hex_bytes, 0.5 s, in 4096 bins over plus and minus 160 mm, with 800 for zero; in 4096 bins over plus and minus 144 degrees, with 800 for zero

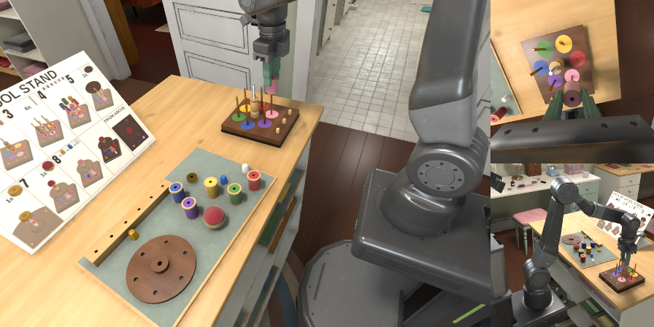R 51 389 721, 0 100 0, 58 0 81, 31. Base. Camera 541, -5 71 70, 100 6 0

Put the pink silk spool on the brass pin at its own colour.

8057F8942800800800CD3800800800
